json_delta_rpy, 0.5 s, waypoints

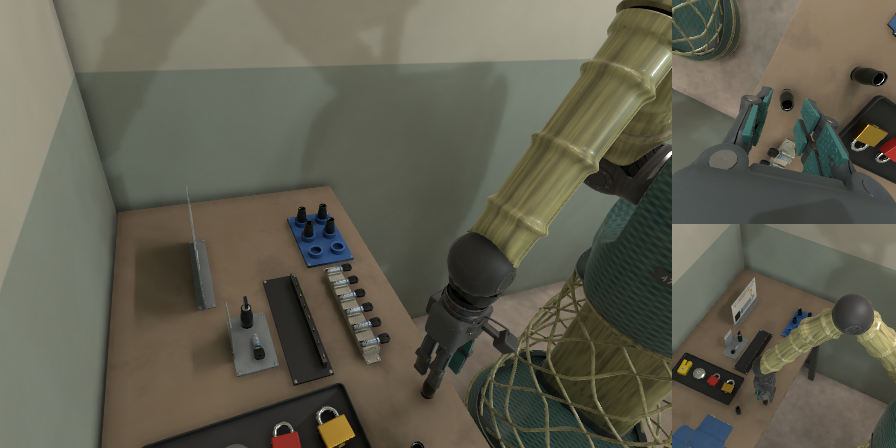R 643 -150 86, 0 0 -100, 100 -2 0, 40. Base. Camera 1059 39 676, -51 -60 -61, -80 59 9

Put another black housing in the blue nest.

{"arm": {"position": {"x": 3.8, "y": 2.4, "z": -48.1}, "rotation": {"roll": -0.1, "pitch": 0.0, "yaw": -0.1}, "grip": 0.35}, "base": {"forward": 0.1, "left": 0.0, "turn_left": 0.0}}
